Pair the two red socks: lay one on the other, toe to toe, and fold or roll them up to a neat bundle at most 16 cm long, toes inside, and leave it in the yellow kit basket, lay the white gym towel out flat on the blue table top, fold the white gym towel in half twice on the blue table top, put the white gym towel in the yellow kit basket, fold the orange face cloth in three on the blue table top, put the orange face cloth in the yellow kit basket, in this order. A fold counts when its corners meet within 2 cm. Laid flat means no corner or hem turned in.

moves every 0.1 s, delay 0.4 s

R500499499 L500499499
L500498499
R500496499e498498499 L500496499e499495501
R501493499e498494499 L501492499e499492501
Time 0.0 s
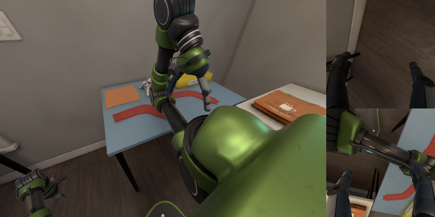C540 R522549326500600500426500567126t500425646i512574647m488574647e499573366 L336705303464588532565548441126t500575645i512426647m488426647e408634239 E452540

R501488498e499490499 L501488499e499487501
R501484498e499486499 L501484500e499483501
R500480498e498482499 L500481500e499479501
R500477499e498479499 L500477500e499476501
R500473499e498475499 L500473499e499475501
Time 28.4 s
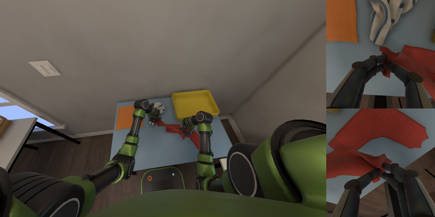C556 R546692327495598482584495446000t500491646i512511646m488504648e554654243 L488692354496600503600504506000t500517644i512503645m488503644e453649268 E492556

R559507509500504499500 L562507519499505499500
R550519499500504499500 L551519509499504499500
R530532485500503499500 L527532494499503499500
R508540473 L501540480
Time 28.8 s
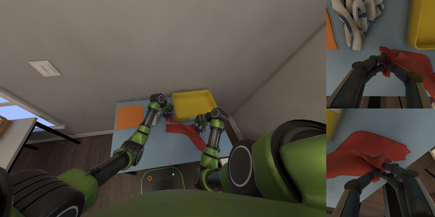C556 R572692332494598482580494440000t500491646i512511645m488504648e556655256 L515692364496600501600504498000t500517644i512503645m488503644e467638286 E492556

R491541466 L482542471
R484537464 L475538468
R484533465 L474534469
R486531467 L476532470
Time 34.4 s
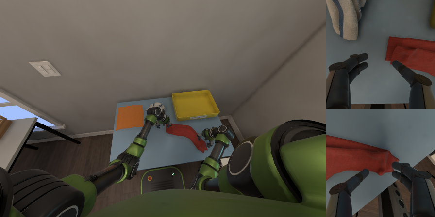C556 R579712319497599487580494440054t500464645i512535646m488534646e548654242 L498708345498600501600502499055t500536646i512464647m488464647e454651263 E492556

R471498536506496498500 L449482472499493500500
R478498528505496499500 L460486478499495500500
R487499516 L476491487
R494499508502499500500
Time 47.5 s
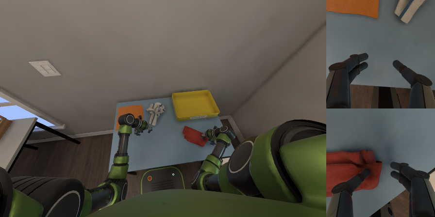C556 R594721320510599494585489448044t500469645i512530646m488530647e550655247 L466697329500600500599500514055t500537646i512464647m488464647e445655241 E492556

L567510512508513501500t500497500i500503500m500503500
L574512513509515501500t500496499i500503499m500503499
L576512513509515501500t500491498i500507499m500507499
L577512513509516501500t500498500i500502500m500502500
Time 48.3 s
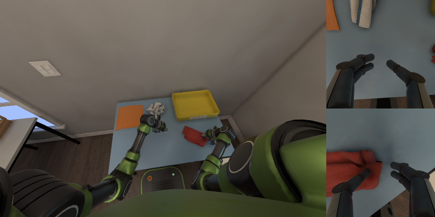C556 R594721320510599494585489448044t500469646i512530646m488530647e550655247 L499702336498599514600503491024t500520644i512479646m488479646e449654248 E492556

L576512514509515501500t500501500
L574512513509515501500
Rt500500499 L565513511508513500500
L549515508507511500500
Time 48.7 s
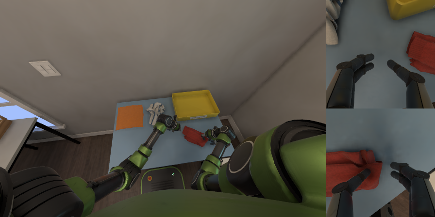C556 R594721320510599494585489448044t500469646i512530646m488530647e550655247 L526707341500597525596507473029t500523646i512477647m488478647e458652259 E492556

L531519505505507500500
L517523503
Rt500501500 L507526501
L502526500500501499500
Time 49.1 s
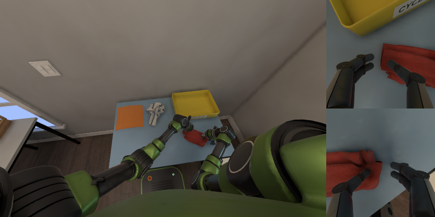C556 R594721320510599494585489448044t500469645i512530646m488530647e550655247 L550712345503594534590512459030t500524646i512477647m488478647e473645269 E492556

Rt500500501 L500521499
L499512499
hold
hold
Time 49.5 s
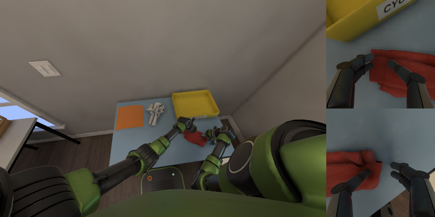C556 R594721320510599494585489448044t500469645i512530646m488530647e550655247 L556720346504593536588513455030t500524646i512477647m488478647e480640274 E492556

hold
hold
L499502499t500496501i500506500m500506500
Rt500501499 L500502498
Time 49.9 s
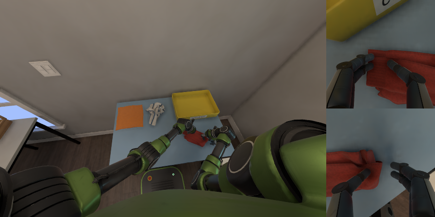C556 R594721320510599494585489448044t500468646i512530646m488530647e550655247 L557724347506593536588512455029t500523645i512477647m488477647e482638277 E492556

L501502498t500496500
L501503497t500494500i500506500m500506500
L501503497t500494500i500506500m500506500
Li500506500
L501503497t500495500i500506500m500502499
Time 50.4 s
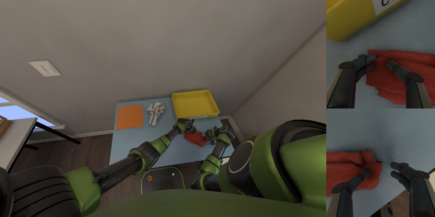C556 R594721320510599494585489448044t500469645i512530646m488530647e550655247 L557724347506593536588512454022t500520646i512482647m488481647e482638277 E492556

L501503497t500494500i500506500
Rt500500501 L501502496t500494500i500506500
L501501497t500494499i500506499
L501501497t500494499i500506499m500502499
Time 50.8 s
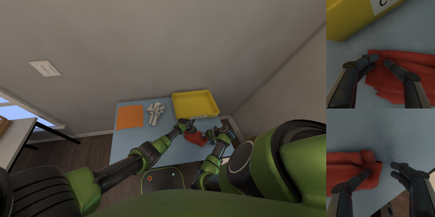C556 R594721320510599494585489448044t500469645i512530646m488530647e550655247 L558724346505593536588513455013t500515646i512488647m488481648e483638277 E492556

L501500497t500494500i500506500
Lt500495500i500505500
Lt500495500m500501500
Lt500496498i500504498m500504499
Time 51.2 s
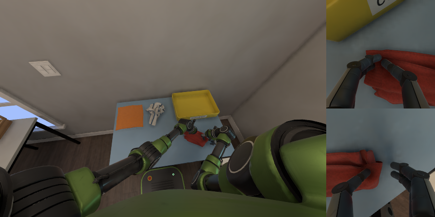C556 R594721320510599494585489448044t500469646i512530646m488530647e550655247 L559724346505593536588513455005t500509646i512494647m488480647e484637277 E492556

Lt500491496i500508496m500508498
Lt500487493i500512494m500512496
Rt500501499 Lt500487493i500512494m500512496
Lm500509497
L499499499
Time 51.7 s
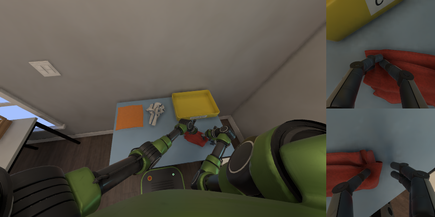C556 R594721320510599494585489448044t500469646i512530646m488530647e550655247 L559724345505593536588513455000t500505646i512497648m488480647e484637276 E492556

hold
L499497499
L498487498
L497476496500499500500
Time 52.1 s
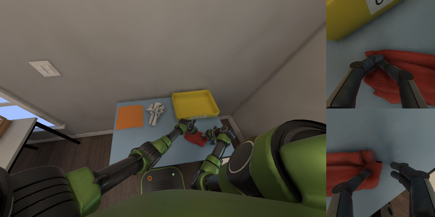C556 R594721320510599494585489448044t500469645i512530646m488530647e550655247 L559724345505593536588513455000t500502644i512498647m488487645e484637276 E492556

L492472489500494500500
L487476482500489500500
Rt500500501 L483491478500486500500
L484505479501485500500
L489517486
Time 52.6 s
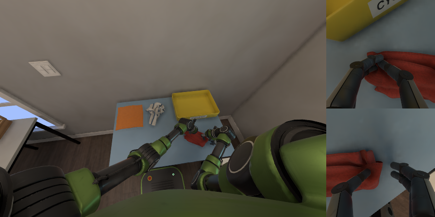C556 R594721320510599494585489448044t500469645i512530646m488530647e550655247 L559719344505593536588513455000t500502644i512498647m488487645e482639274 E492556

Rt500501500 L495522494500494500500
L498517499
hold
Rt500502499
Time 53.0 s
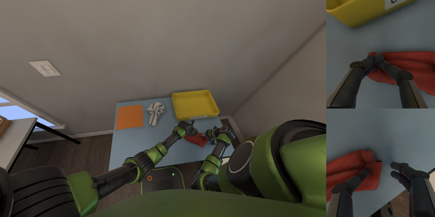C556 R594721320510599494585489448045t500468646i512530646m488530647e550655247 L553718338499593537595513471000t500502644i512498647m488487645e475646265 E492556

hold
hold
hold
L498499499t500490495
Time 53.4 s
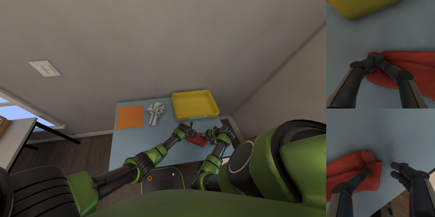C556 R594721320510599494585489448045t500468646i512530646m488530647e550655247 L553722337498593536595513473000t500502644i512498647m488487645e475645266 E492556

L497498500t500498497i500503497m500501499
L496498500t500513500i500488499m500493501
Rt500502500 L495498500t500519501i500482500m500487502
L495498500t500523502i500484500m500487502
L496497501i500484501
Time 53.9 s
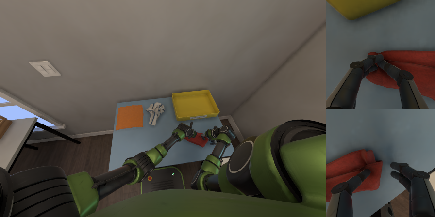C556 R594721320510599494585489448044t500469645i512530646m488530647e550655247 L553722337498593536595513473000t500502644i512498647m488487645e475645266 E492556

Rt500499500 L496497501
L496497501t500503500
L495498500
L496497500
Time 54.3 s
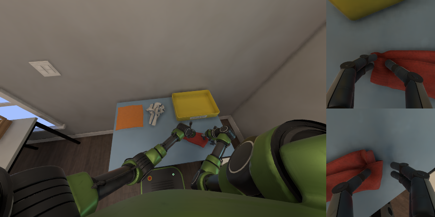C556 R594721320510599494585489448043t500470645i512530646m488530647e550655247 L551721338498593536595513473029t500524646i512481646m488475647e474646265 E492556

hold
hold
hold
R499494499t500496500i500504500m500504500 L495486500t500495500i500504500m500504500
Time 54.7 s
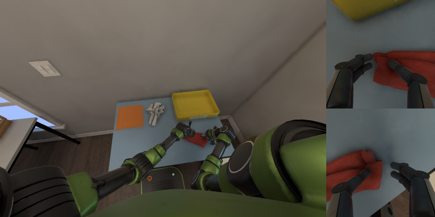C556 R594721320510599494585489448044t500469645i512530646m488530647e550655247 L550721338498593536595513473036t500527646i512475647m488474647e473646265 E492556

R499488499t500487500i500513500m500513500 L489472502t500497499i500502499m500502499
R496483500t500484500i500516500m500515500 L477460502499498499500t500493498i500506499m500505499
R492482501500499501500 L463459500497494499500t500499500i500501500m500501500
R485484502500498501500t500494500 L443466496494488498500t500495499i500504499m500504499
R480488504501497502500 L427475492492484497500t500500501i500500501m500501501
